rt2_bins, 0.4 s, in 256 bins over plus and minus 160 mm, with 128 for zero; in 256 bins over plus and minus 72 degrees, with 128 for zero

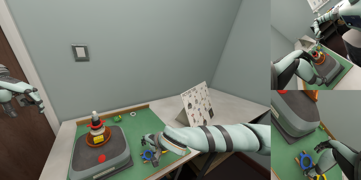R 522 -81 825, 0 0 -100, 88 47 0, 62, tips 13 2 105, 20 76 105, 6 76 106. L 480 313 1086, -17 -5 -98, -26 97 0, 33, tips 13 -8 104, 12 -71 105, 5 -37 62. Base. Head -2 7. Camera 248 -2 1264, 91 -4 -41, -4 -100 1

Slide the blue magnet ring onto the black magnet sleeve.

0 128 128 112 129 128 128 89 128 132 128 128 123 128 128 124 128 128 128 128 128 128 128 148 128 128 128 128 128 128 128 128 128 128 128 128 128 128
